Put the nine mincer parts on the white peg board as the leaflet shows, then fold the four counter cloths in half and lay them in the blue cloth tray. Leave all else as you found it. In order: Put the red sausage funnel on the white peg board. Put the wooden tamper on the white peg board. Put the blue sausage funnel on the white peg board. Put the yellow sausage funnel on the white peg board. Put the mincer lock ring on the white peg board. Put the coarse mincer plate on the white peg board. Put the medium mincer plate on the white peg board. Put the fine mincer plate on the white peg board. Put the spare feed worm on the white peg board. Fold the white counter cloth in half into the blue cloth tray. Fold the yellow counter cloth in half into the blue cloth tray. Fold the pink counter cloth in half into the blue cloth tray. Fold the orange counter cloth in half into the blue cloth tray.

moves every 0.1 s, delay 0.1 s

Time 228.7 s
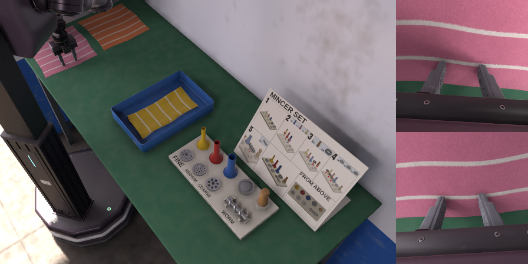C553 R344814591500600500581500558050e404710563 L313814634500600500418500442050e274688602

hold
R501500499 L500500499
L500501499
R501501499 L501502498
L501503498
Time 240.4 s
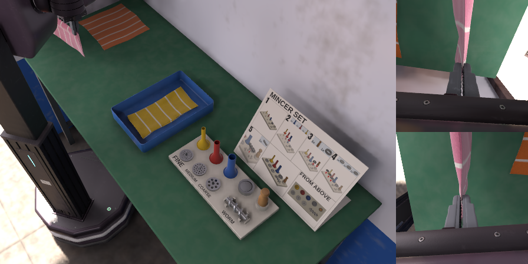C553 R363773592490599490566514573002e431680569 L323773628490599490433486427003e272669605

R531494500499487501500e514479495 L516494481499487501500e511495503
R531495500499486500500e512483495 L516496479499486501500e511498502
R531496501499486500500e511487494 L517496479499486501500
R531497502499486500500 L518496479499486500500
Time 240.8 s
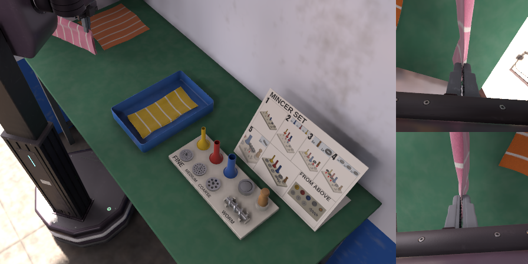C553 R377770593492599486550516585002e438672566 L330771620491599487450484415003e275667606

R530497502499486500500 L518497477499486500500e510499503
R529497501499486500500 L518497477499486500500e511496502
R528497502499486500500 L519497477499486500500e511501503
R528497502499486500500 L520497476499486500500
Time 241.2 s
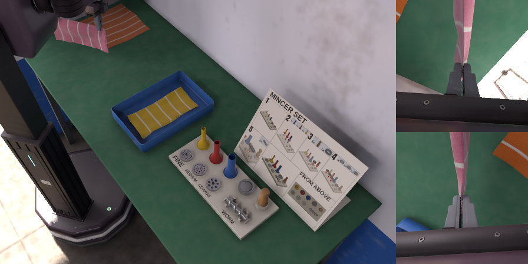C553 R390769594495598483530518594002e443667563 L339769611495599484470483406002e278667607

R527497502499486500500 L521497476499486500500
R526497502499486500500 L521498476498486500500
R525498502499486500500 L521498477498486500500
R523498502499487500500 L521498477499486500500
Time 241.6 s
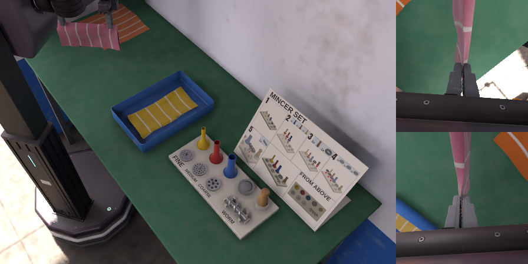C553 R402768596499598480509520598002e445664561 L348769601498598481491481402002e282670607

R522497502499487500500 L521498477499487500500
R521498501499487500500 L521498476498487500500
R519498500498487500500 L521498476498487500500
R518498500498487499500 L521498476498488500500e516505500
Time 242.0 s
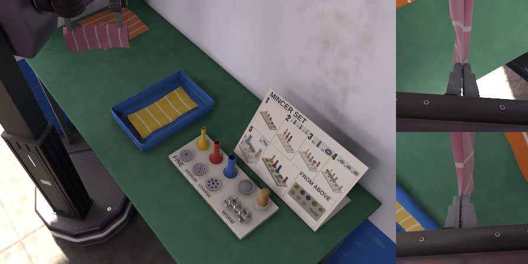C553 R412768597502598478489522597002e447661560 L358768591502598479511479403002e287674607

R517498499498488499500 L521499477498488499500
R516499498498488499500 L520499477498488499500
R515499498498488499500 L521499477498488499500
R514499497498488499500 L521499477498488499500
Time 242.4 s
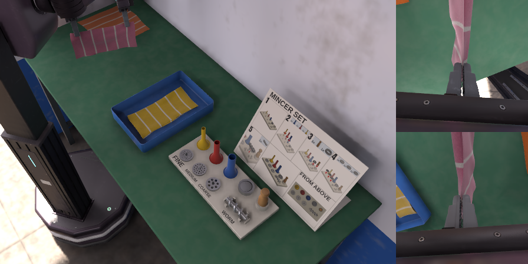C553 R420767597507597476471525592002e446659560 L368768581507597477529476407002e293677607

R514499497498489499500 L521499476498489499500
R513499497498489499500 L521499476498489499500
R512499496497489498500 L521500477497488499500
R511499495497489498500 L521500478497489498500
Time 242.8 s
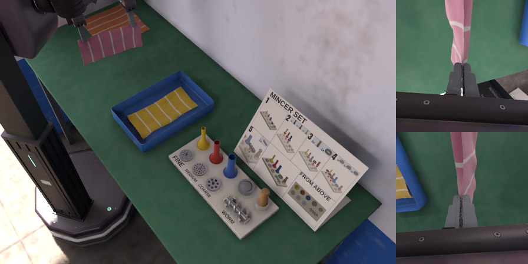C553 R426767596513596474456529585002e446658560 L378767571513596475544472415002e300682606

R511498496498489499500 L521499478498489498500
R511499495498488499500 L522499478498489498500
R510499494498488498500 L522500478498489498500
R510499495498489498500 L522499478498489498500
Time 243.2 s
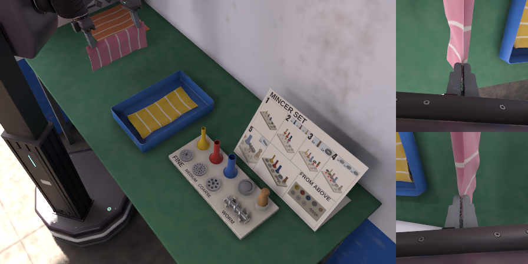C553 R432767595520594474442533575002e445656561 L389768562519595474558468425002e306688604

R509499495498489498500 L522499479498489498500
R509499494498489498500 L522500480498489498500
R508499494498489498500 L523500480498489498500
R508499494499489497500 L523499480498489498500
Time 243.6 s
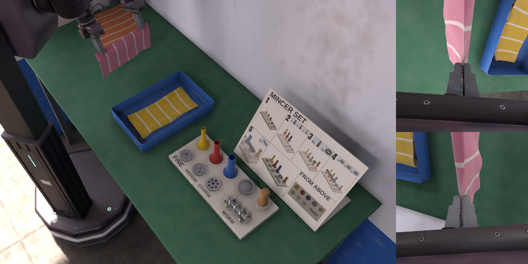C553 R436767593526593475431537563002e445655560 L399768553526593475569464437002e314692600

R508499494499489497500 L523499480498489497500
R507499493498490498500 L523499481499489497500
R506499493498491498500 L521499483499491498500e514512486
R505499494499491498500 L518499485499492498500e511516485
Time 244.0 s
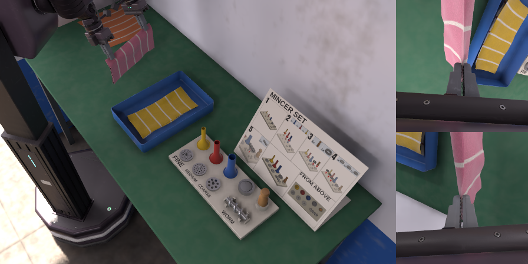C553 R440767590533591477424541550002e445653560 L410768545533592478577460450002e321697595

R503499496500493498500 L514499489499493498500e507515487
R502499496500496499500 L509499492499495498500e505511490
R501499498500498499500 L504500496e502506495
L500499498
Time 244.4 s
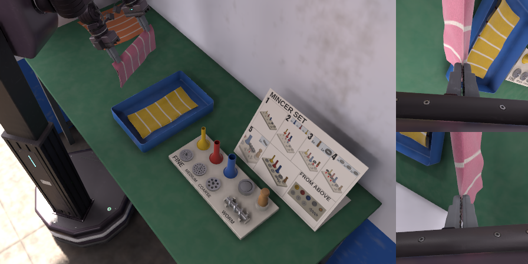C553 R442767588537591480420542543002e445652559 L416768541537591480580458457002e325703589

L499499499500500500500
L498499499
hold
hold
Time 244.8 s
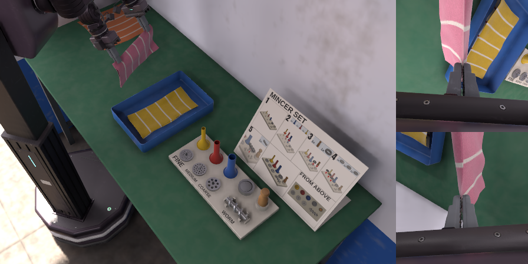C553 R442767589538590480420543543002e445652560 L417768541537591480580458457002e325704589

R498498499 L498500499
R497498499 L497500499
hold
R498499500
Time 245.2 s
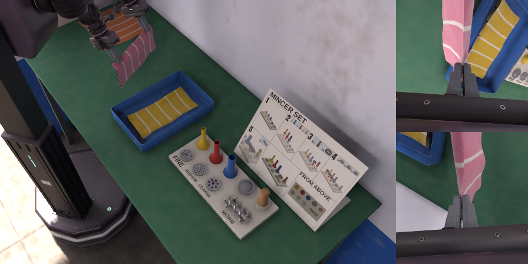C553 R442767588538590480420543543002e445652560 L416768541537591480580458457002e325704589

hold
hold
hold
hold
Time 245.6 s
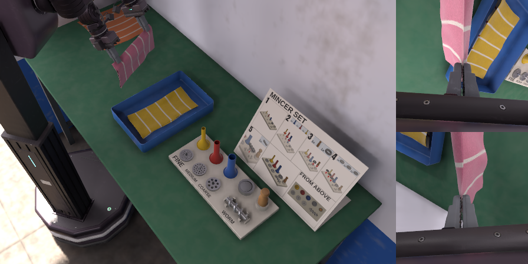C553 R442767589538590480420543543002e445652560 L416768541537591480580458457002e325704589

hold
hold
hold
hold
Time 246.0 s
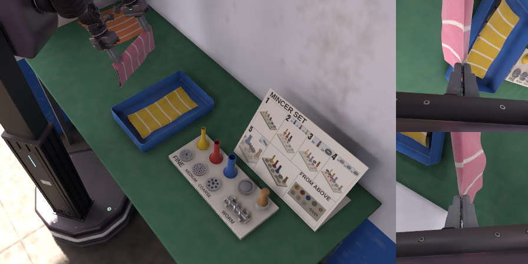C553 R442767589538590480420543543002e445652560 L416768541537591480580458457002e325704589

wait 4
B499498495
B497492482
B495484466
B492478452
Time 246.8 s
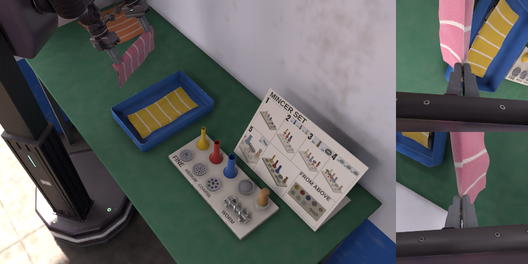C553 R444767586538590479421543544002e448652556 L417768539537591479579458455002e328704588

B490473441
R503500496 B488470435
B488469432
L497499500 B488470434
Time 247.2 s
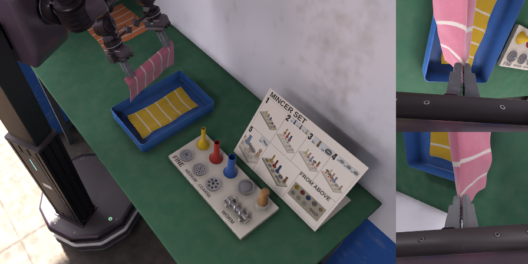C553 R468767558533590473430543557002e465652529 L433768516532591473570458442002e353704581

B489473439
B491477448
B494483461
B496489476
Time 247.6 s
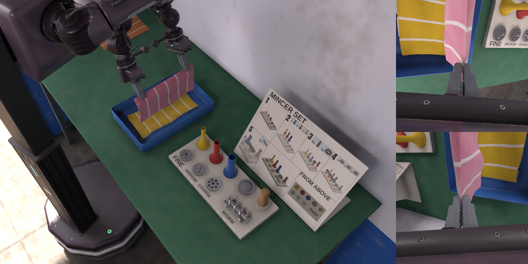C553 R486767525527591468442542570002e479652497 L445768490527591468558458430002e378704570

B499496490
hold
hold
R499499500500500500500
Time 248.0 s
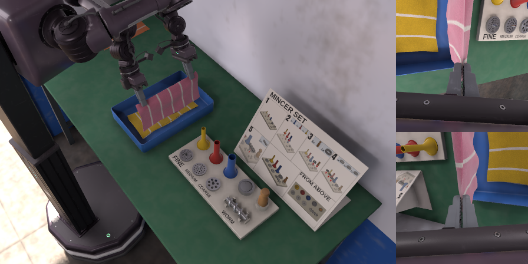C553 R490767517526591466445542572002e481652490 L447768484525591467555458428002e383704567

hold
hold
hold
hold
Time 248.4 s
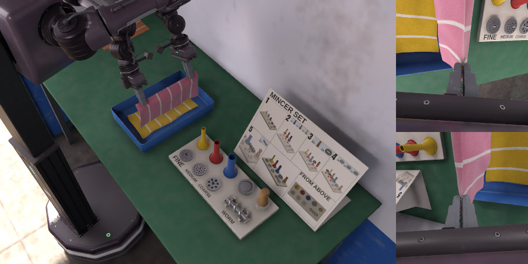C553 R490767517526591466445542572002e481652489 L447768484525591467555458428002e384704566

hold
hold
hold
hold
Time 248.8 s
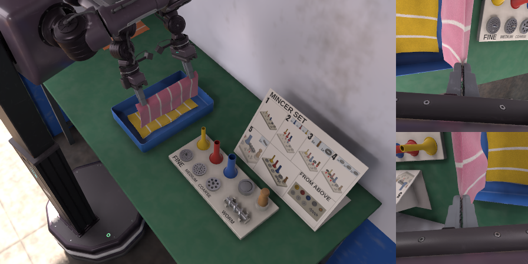C553 R490767518526591466445542572002e481652490 L446768485525591466555458428002e384704566

hold
hold
hold
hold
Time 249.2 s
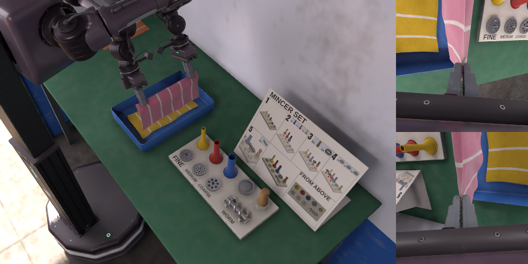C553 R490767517526591466445542572002e481652489 L447768484525591467555458428002e384704566

hold
hold
hold
hold
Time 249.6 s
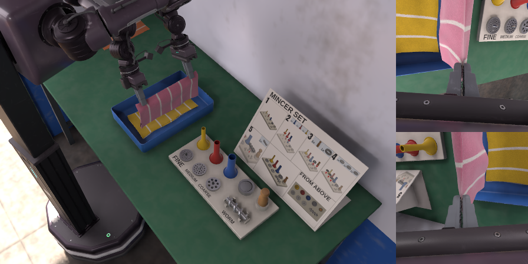C553 R490767517526591466445542572002e481652489 L446768484525591467555458428002e384704566

hold
hold
hold
hold
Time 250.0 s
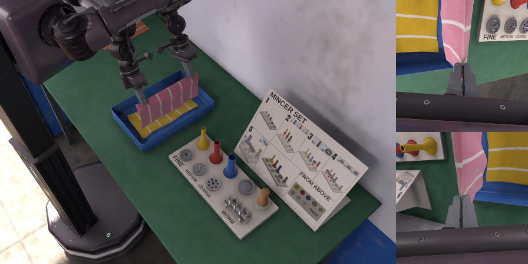C553 R490767517526591466445542572002e481652489 L447768484525591467555458428002e384704566

hold
hold
hold
hold
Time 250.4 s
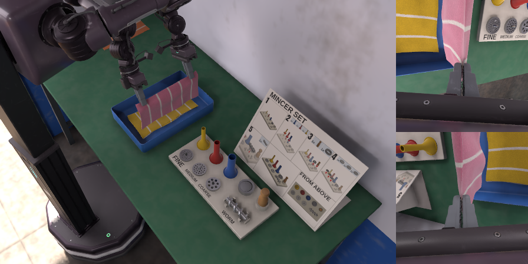C553 R490767517526591466445542572002e481652489 L447768484525591467555458428002e384704566

hold
hold
hold
R499502499 L499502499
R499505498 L499505499e496508497
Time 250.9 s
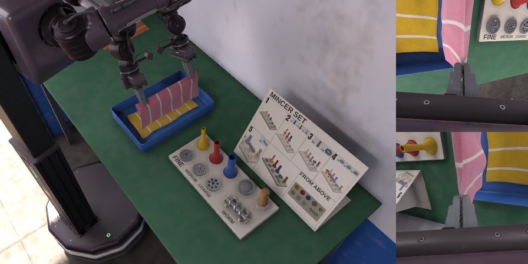C553 R490767517526591466445542572002e481652489 L447768484525591467555458428002e384704566

R499509498 L499508499e494512495
R498511498 L499511499e494511496
R499514498e502515501 L499514498
R499516498e504519497 L498515498
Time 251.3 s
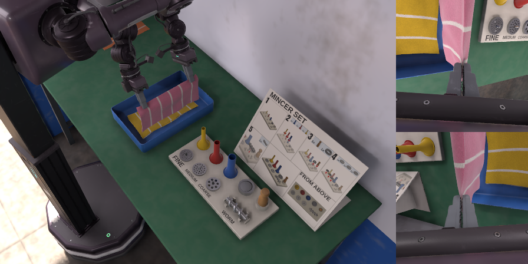C553 R490772517526591466445542572002e481655490 L447772484525591466555458428002e382708564

R498516499e502518500 L498515500
R496515501e500519503 L496515502
R494515505e500520504 L494515504
R492514507e497519508 L493514507500500499500
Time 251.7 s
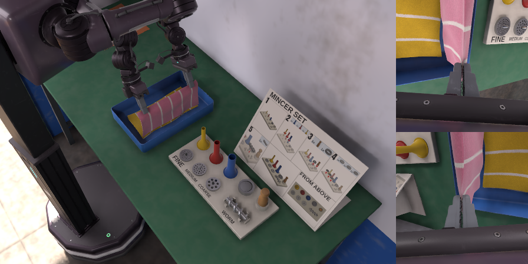C553 R489780516525591466445542572002e482663490 L446780484525591466555458428002e380711564

R492513508 L492513509
R492512509 L491513509
R492512509 L492512509
R492512509 L492512509
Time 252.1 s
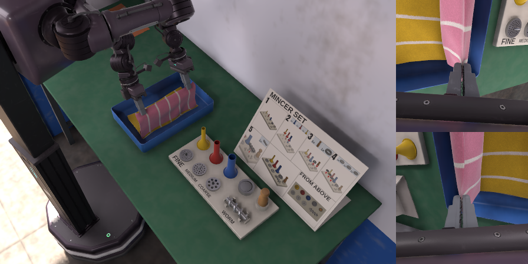C553 R486786521526590466445543572002e480669494 L443786488526591466555458428002e376713566

R491511509 L491512509
R491511510 L491511510
R491511510 L491511510
R491511510 L491511510
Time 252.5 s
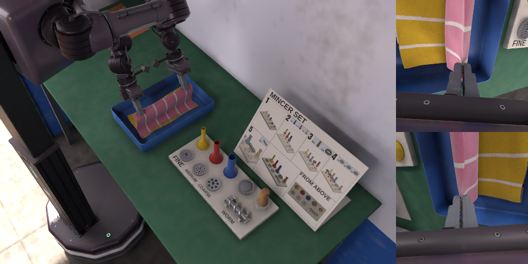C553 R483791525526591466445543572002e477674499 L440791492526591467555458428002e372714569

R491511510 L491511510
R491511510e491518506 L491512510
R491511510 L491512510
R492511508 L492512510
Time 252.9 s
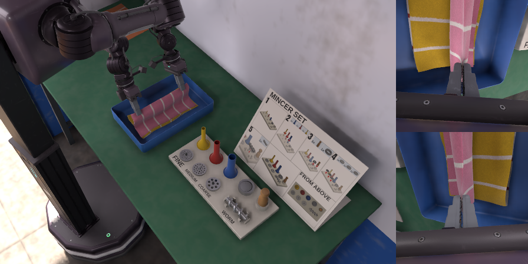C553 R479797529525591466445542572002e473680502 L436797497526591466555458428002e368715572

R492511509 L492511510
R491511510 L491511510e494499507
R491511510 L491511509
R491510509 L491511510
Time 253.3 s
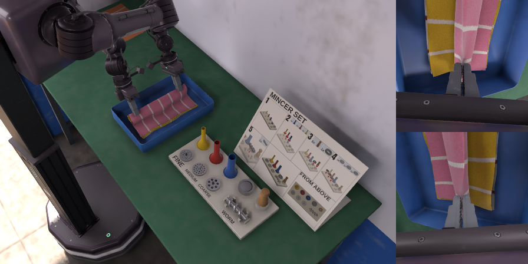C553 R476802534526591466445543572002e467686506 L433802501526591466555458428002e364716574

R492509509 L492510509
R493508508 L493508508
R495506506 L494507506
R496504503 L496505503
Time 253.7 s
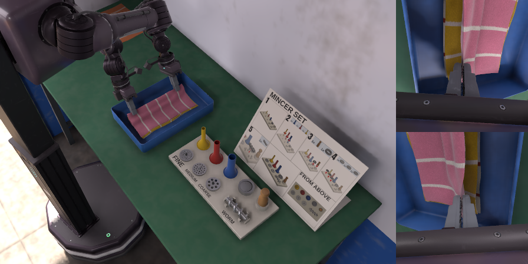C553 R473807538526590466445543572002e462691510 L430806505526591466555458428002e360717576

R498502501
L499500500
R499499499
hold
hold
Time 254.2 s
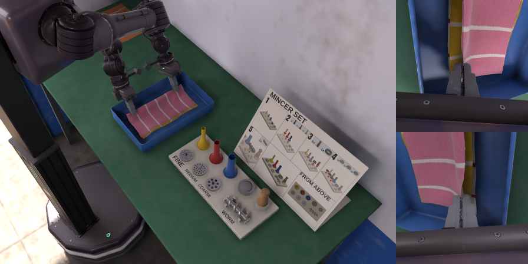C553 R472808539526591466445542572002e460692511 L430808506526591466555458428002e359717577

hold
R500499499
R500499498 L500499499
hold
L500500499
hold
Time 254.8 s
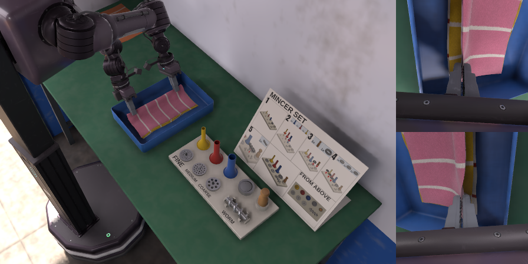C553 R473808538526591466445542572002e460692510 L430807506526591466555458428002e360717577

hold
hold
R499499499500500500516 L499499500500500500516
hold
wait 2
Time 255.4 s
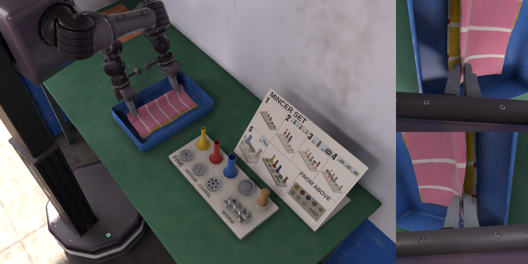C553 R473808538526591466445542572011e460692510 L430807506526591466555458428013e360717576

hold
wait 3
R498496500 L498497500
R498493502 L497493502
R497489503 L497490503
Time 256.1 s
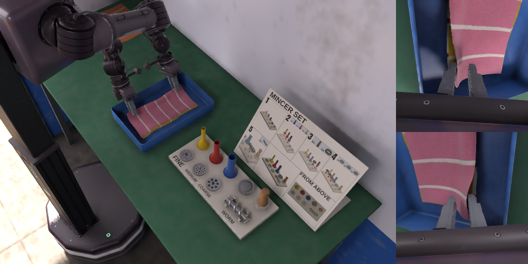C553 R472807539526591466445542572018e460692510 L430807506526591466555458428018e359717577

R495486504 L496488504
R495484504 L495485504e498492509
R495483505 L495483506
R495482505 L495482505
